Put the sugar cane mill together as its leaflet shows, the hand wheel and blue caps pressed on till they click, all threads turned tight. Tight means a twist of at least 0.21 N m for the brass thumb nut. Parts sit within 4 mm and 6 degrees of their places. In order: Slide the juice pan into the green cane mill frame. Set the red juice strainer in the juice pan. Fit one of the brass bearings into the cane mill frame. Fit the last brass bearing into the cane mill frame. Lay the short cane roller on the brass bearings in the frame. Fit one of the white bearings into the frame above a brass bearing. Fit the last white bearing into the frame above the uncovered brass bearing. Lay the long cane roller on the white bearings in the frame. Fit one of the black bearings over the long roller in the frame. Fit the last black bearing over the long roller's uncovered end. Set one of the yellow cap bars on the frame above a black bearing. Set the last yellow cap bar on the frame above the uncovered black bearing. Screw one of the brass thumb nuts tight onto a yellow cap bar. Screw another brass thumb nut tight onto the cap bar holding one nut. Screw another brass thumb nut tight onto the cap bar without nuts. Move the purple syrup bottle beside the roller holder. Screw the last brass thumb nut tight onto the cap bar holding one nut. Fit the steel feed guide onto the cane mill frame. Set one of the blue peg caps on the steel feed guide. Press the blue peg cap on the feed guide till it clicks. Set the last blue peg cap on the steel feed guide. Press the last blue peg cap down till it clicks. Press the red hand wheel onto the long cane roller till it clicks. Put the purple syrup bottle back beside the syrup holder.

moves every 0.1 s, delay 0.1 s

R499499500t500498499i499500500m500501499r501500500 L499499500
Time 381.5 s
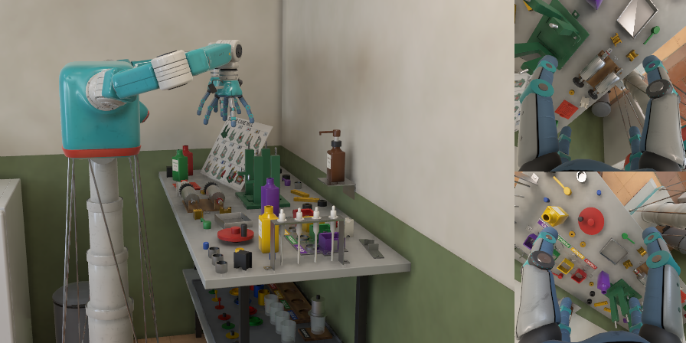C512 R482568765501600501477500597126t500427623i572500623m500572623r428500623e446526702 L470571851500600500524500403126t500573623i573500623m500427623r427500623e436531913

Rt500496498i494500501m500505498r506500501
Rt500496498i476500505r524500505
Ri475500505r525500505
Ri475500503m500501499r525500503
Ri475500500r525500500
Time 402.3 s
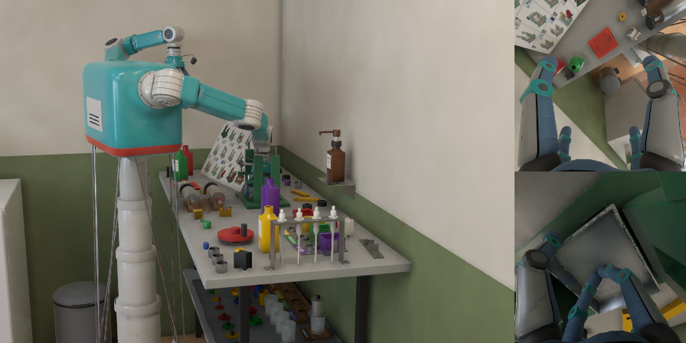C512 R508653880500600502592499540121t500433623i506500624m500567623r494500624e496570814 L418555944500600500548500412126t500573623i573500623m500427623r427500623e352521970

Rt500519501i489500492m500486503r511500492
Rt500537498i470500473m500458501r530500473
Rt500553490i460500450m500434488r540500450
R502498500t500553487i460500445m500426481r541500445
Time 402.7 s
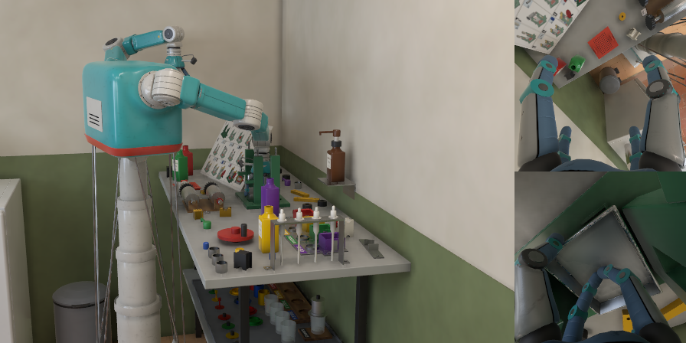C512 R508653880500600502592499540116t500438622i504500622m500568623r496500622e496570814 L418555944500600500548500412126t500573623i573500623m500427623r427500623e352521970

R503498501t500551488i460500447m500425481r540500447
hold
Rr541500447
Ri460500448m500426482
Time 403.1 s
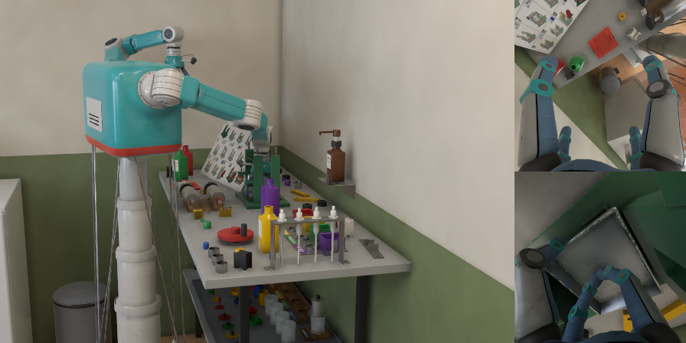C512 R508653880500600501592499539114t500439622i503500621m500567623r497500621e496570815 L418555944500600500548500412126t500573623i573500623m500427623r427500623e352521970

R503497501
R503494501
R503491501
R503490501m500427483r541500445
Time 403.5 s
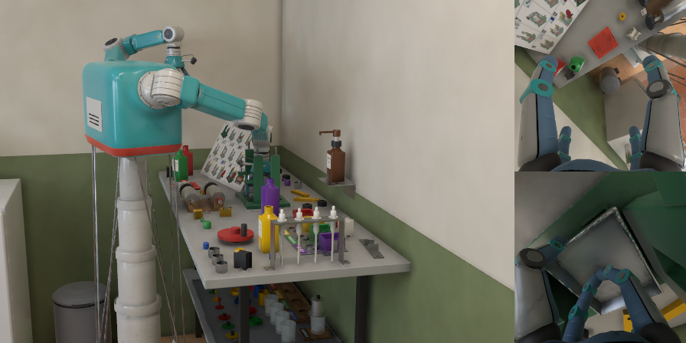C512 R508652880500600501592500539114t500439622i502500621m500567623r496500622e496569814 L418555944500600500548500412126t500573623i573500623m500427623r427500623e352521970

R502491501
hold
hold
hold
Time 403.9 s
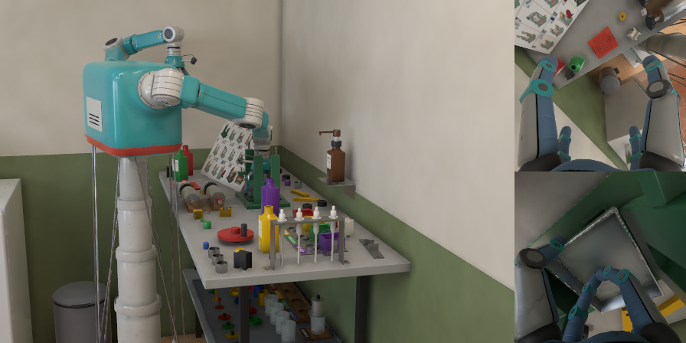C512 R508650881499600501592500539114t500439622i502500620m500567623r496500622e497568814 L418555944500600500548500412126t500573623i573500623m500427623r427500623e352521970

R503497499499499498500
R503497498498499498500
R504497498497499498500
R504498497497499498500
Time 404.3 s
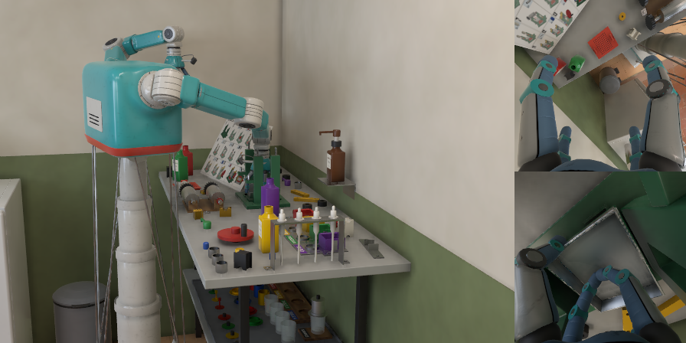C512 R508650880500600499592500540114t500439622i502500620m500567623r496500622e496568815 L418555944500600500548500412126t500573623i573500623m500427623r427500623e352521970

R505498496496499497500
R505498496496499497500
R505500497497499498500
R505503497
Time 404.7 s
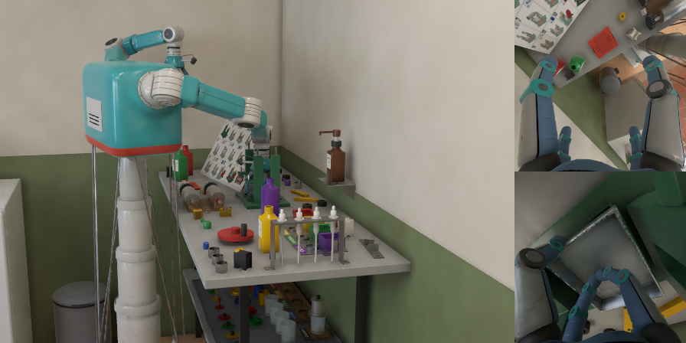C512 R508651879502600494591501541114t500439622i502500620m500567623r496500622e495568817 L417555944500600500548500412126t500573623i573500623m500427623r427500623e352521970

R505505498e497501504
R505505498m500427482
R505503499
hold
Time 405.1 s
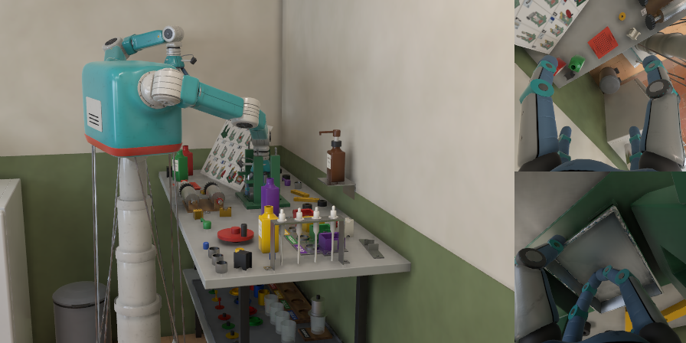C512 R508653879502600494591500541114t500439622i502500620m500567623r496500622e494569818 L417555944500600500548500412126t500573623i573500623m500427623r427500623e352520969

R505501499
hold
R505500499
R505496499
